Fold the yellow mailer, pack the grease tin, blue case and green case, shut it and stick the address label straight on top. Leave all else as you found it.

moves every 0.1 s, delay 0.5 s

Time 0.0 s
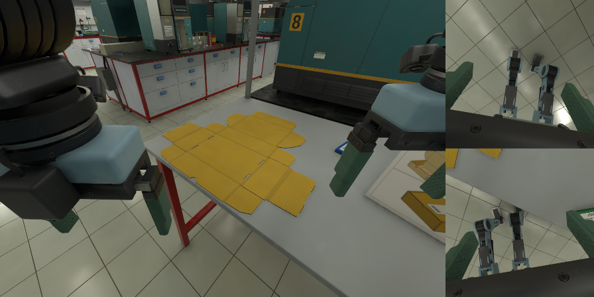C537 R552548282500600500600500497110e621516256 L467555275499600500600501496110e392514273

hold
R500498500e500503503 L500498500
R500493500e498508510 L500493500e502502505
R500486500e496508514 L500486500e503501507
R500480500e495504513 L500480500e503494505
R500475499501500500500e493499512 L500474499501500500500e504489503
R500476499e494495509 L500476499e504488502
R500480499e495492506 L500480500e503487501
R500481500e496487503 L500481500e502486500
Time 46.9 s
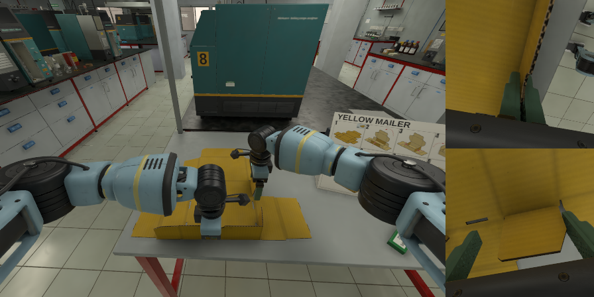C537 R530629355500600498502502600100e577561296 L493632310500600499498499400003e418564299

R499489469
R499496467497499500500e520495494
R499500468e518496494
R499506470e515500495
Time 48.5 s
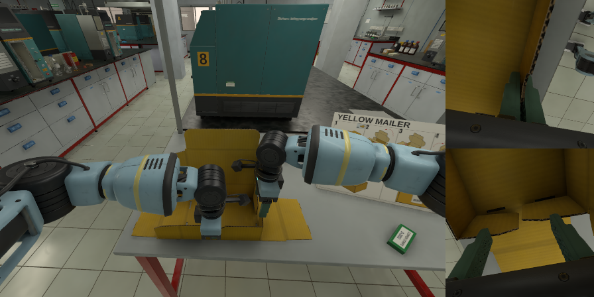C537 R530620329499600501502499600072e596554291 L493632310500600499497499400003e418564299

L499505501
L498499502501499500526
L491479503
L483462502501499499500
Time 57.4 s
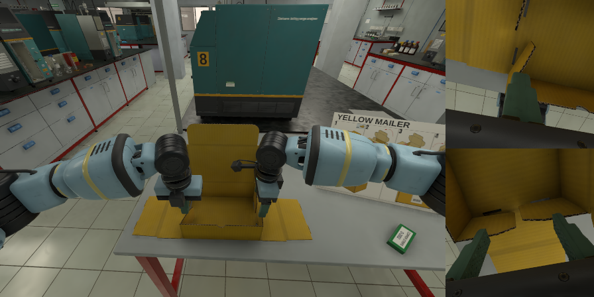C537 R530620330499600504502496600078e597554291 L469614322500600503600500497000e397565290

L454514508499502501500e478498482
L457521504499504502500
L464531503500505503500
L474532502500504503500
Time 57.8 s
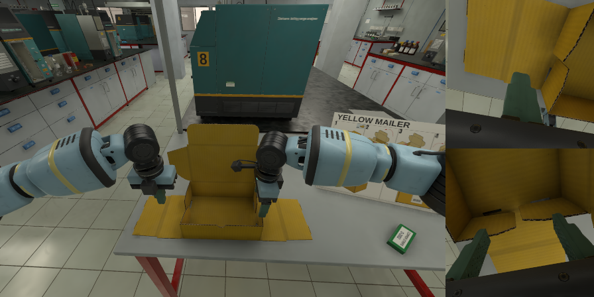C537 R530619330499600504502496600078e597554291 L449615329500600501600500497000e386565283

L487519501500502502500
hold
L501501502
hold
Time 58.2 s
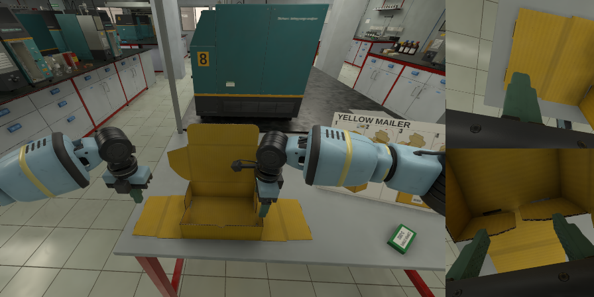C537 R530619330499600504502496600078e597554291 L430622331499600500600501493000e377566276

L501507502
L503520504
L504528505500501500500
L502525504
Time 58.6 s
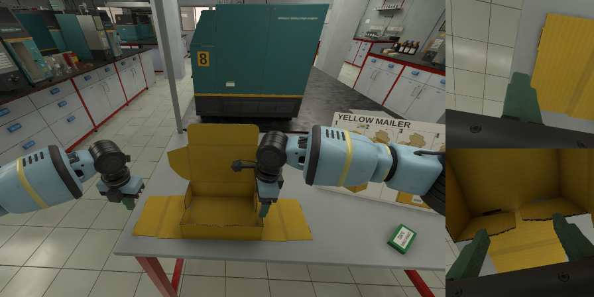C537 R530619330499600504502496600078e597554291 L425629331496600500599504490000e376567274

L501516502
L503508501
L506504500
L508504500
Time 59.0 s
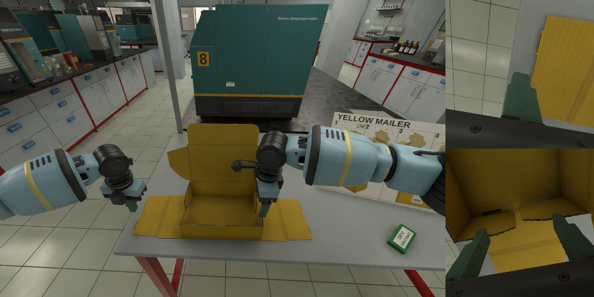C537 R530619330499600504502496600078e597554290 L426636332496600500599504490000e378570275

L510504500
L508503501
L506502501500500497500
L505500501502500492500
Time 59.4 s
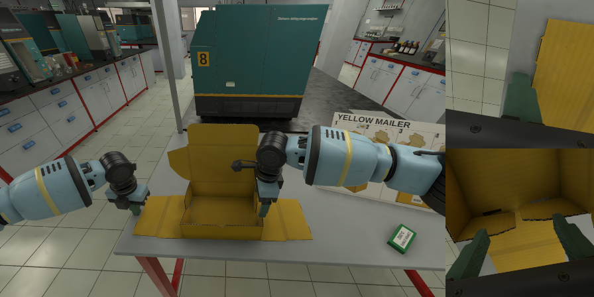C537 R530619330500600504502496600078e597554291 L426639333496600501599504490000e379572276

L505499501504501488500e487497487
L505497501506501485500
L504496501507502483500
L504496501509502483500
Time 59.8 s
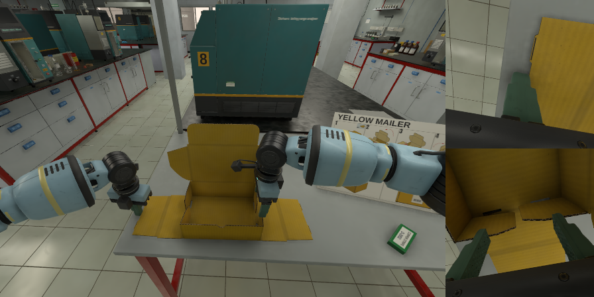C537 R530619330500600504502496600078e597554291 L428639333496600501599504490000e380572276

L504496501510502484500
L505496501509500485500
L505496501507496485500
L506495501505492486500
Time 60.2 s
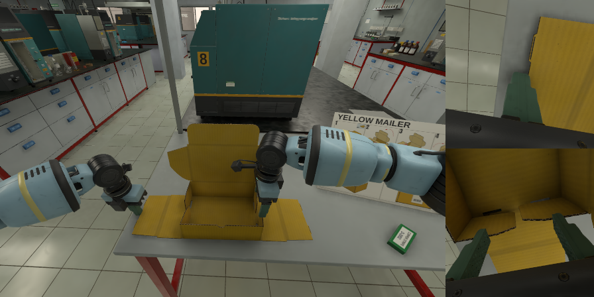C537 R530619330500600504502496600078e597554291 L428638333516598508598485488000e373571268

L506494500503490488500
L508494500502489490500
L511491500501489491500
L515486500501493491500
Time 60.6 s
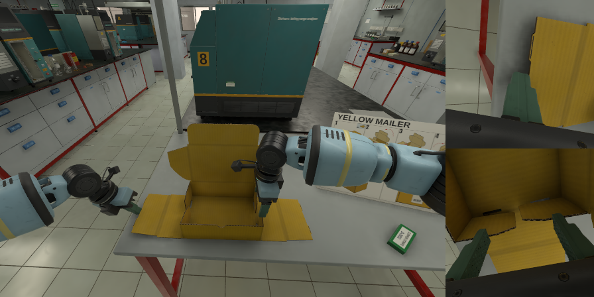C537 R530619330500600504502496600078e597554291 L429636333537590522593465487000e366572259

L516485500500497493500
L513492500
hold
L503501501500500499500
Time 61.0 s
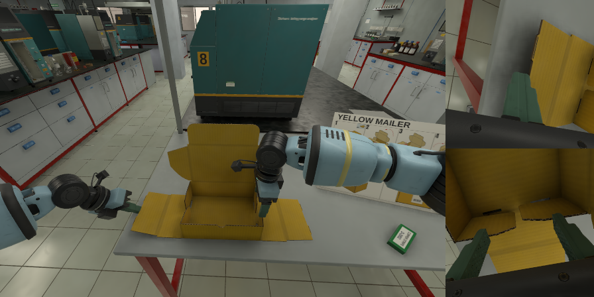C537 R530619330500600504502496600078e597554291 L431633333545583532588452500000e363571253

hold
hold
hold
L508486500500503499500
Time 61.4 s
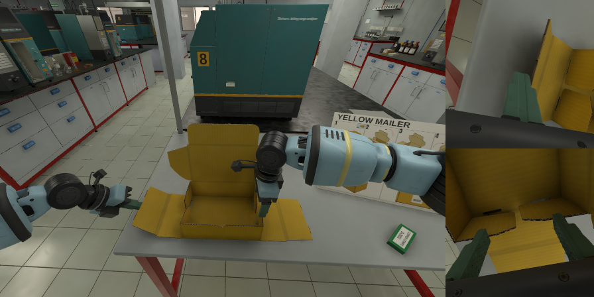C537 R530619330500600504502496600078e597554291 L434629332549580534585447502000e363571253

L515472500501506499500
L521467501501505499500
L525470501500502498510e504493511
L529475501500500500507
L532481500500500504517
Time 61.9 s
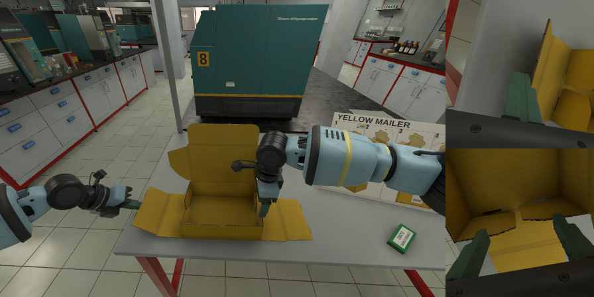C537 R530619330500600504502496600078e597554291 L435629332550580534584446502000e363570253

L532490500500500510500
L530498501500500515535
L525502501500500518500
L519502501500500519530
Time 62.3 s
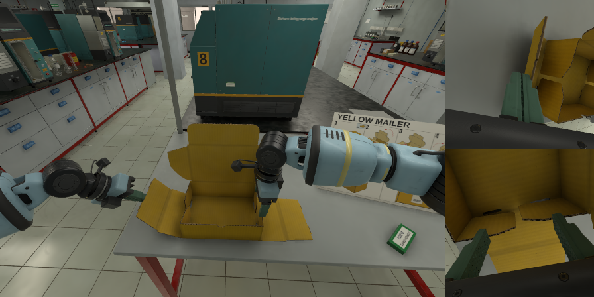C537 R530619330500600504502496600078e597554291 L443615332553578532583445497010e365568258

L514500501500500519500
L512499501500500519525
L513500501500500519500
L516500501500500517500e533491528
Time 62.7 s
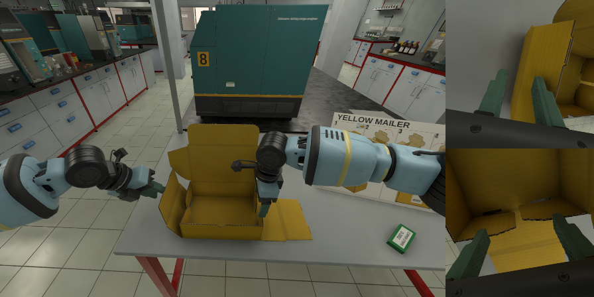C537 R530619330500600504502496600078e597554291 L456611332539586533591460496045e374568271

L520505501500500511500e529495521
R501516500500501500500 L521511502
L516519503500500502500
L509525504501500504488
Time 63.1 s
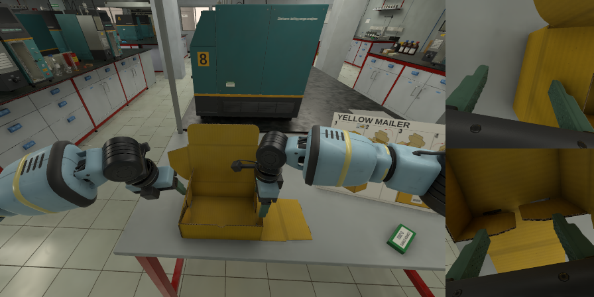C537 R530619330500600504502496600078e597554291 L462611331513593534599487496085e387566284

L503527506505500507500
L499526507509501510471
R502516501 L494523508512501510500
L492518507514502510475
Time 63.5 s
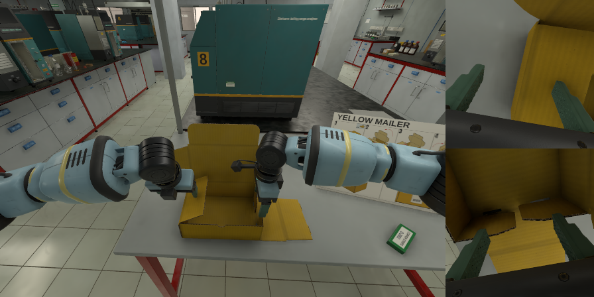C537 R530620330500600504502496600078e597554291 L469613332500594534600501497085e397567290

L492516505512502510500
L493514503509501509500
L493518502504500506500e504505501
L493523502
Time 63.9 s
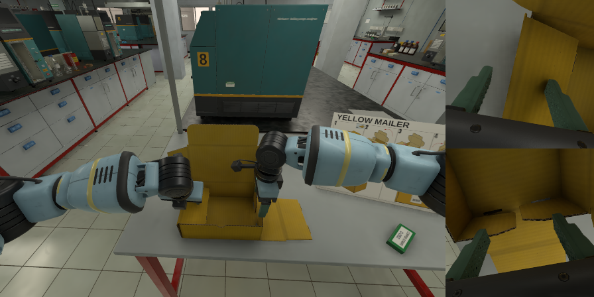C537 R529620330499600504503496600079e596554291 L471623333491590543599512496055e401571292

L491520502499499503500
L490513502
hold
hold
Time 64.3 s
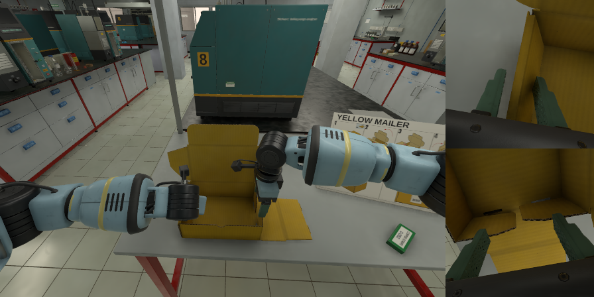C537 R529620330499600504503496600079e596554291 L470628334483579558597524496035e404574292

L490509502498499503495
hold
L490507502498498503500
L490506502498498503495
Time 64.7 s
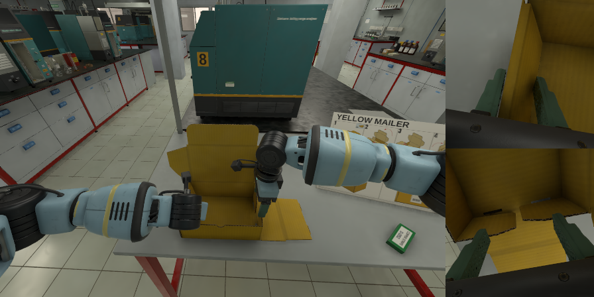C537 R529619330499600504503496600079e596554291 L470631334483579560597524496035e404575292

hold
L491506502498498504495
hold
L493506502499499503495
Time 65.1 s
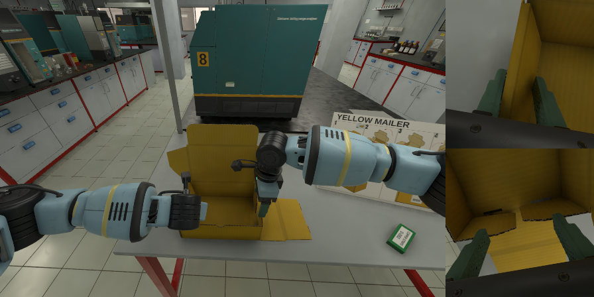C537 R529619330499600504503496600079e596554291 L470631334484579560597523495033e403575292

L493506502499499503500
L494506502498498503495
L494506502
L495506502499499503495
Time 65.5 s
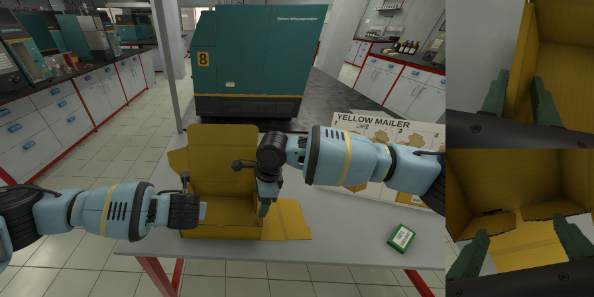C537 R529619330499600504503496600079e596554291 L470631334484579559597523496027e403575292

hold
L495506502499499503495
L495507502499498503507
L495509502499498503500
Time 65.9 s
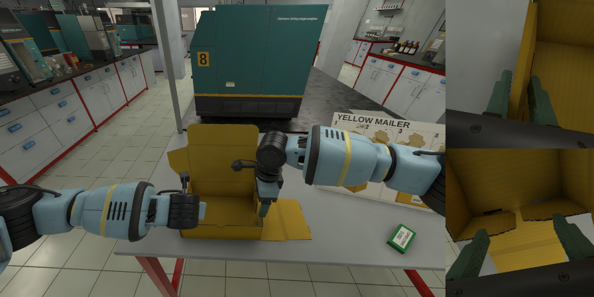C537 R530619330499600504503496600079e597554291 L469631334483579559597524496021e403575292

L495513502
L495516502
L495519502499499503507
L495521502
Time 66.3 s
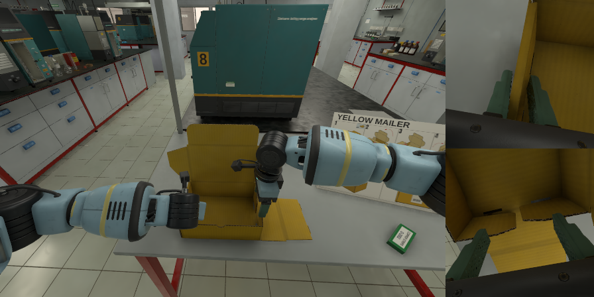C537 R530619330499600504503496600079e596554291 L469631334484579559597523495020e403575291

L495522501498498504507
hold
L496519501500499503507
L496519502500499503500
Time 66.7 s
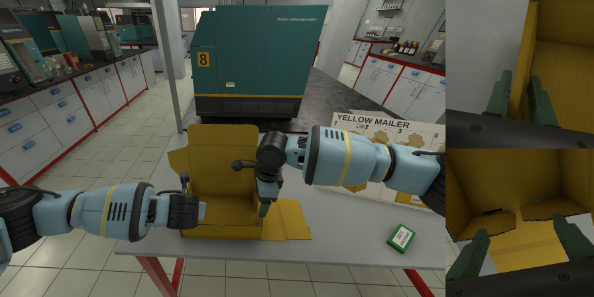C537 R530619330499600504503496600079e596554291 L469632335484579559597523495022e403576291

hold
hold
hold
hold
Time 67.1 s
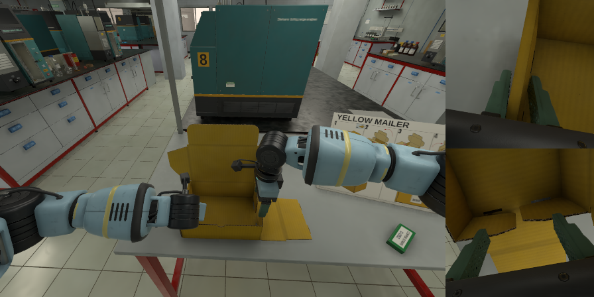C537 R530619330499600504503496600079e596554291 L469633334483580558597523496023e403576292

hold
R502508505501500499478
R502500508501501499460
R503494510502502499460
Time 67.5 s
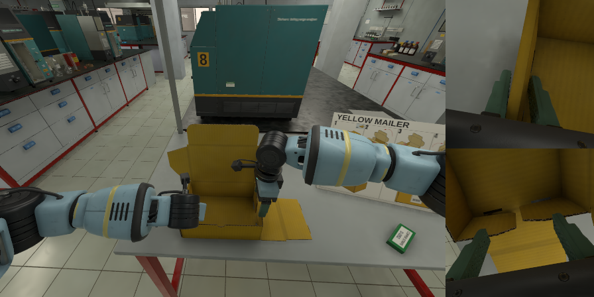C537 R530619330499600504503496600078e596554291 L469634334483580557597523496023e403576292

R502490508502503500465 L496517502
R505490504501510501500
R509493500500516501485e508493496
R513495498499519501500e511493495
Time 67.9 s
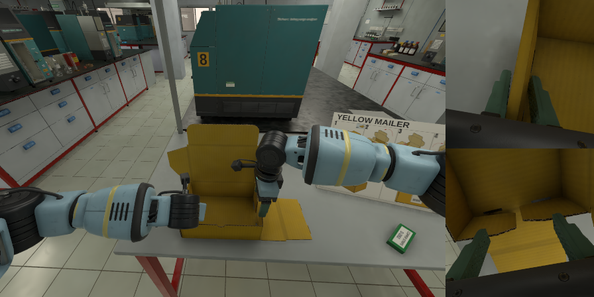C537 R530619331500600503504497600064e596554291 L469633334483580557597523496023e403576291

R516496498499520501494
R518498497499520501500
R519498498499519501494
R519499499498519500500
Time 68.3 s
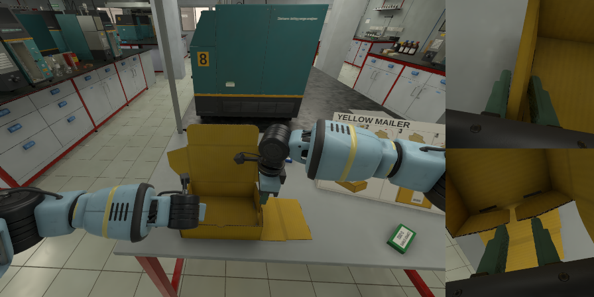C537 R532615332500600505518495598022e598551290 L469634334483580557597524496023e403576291

R519500500498519500500
R519502500499519500500
R521504501499519500500
R522506502499520500500e513499491
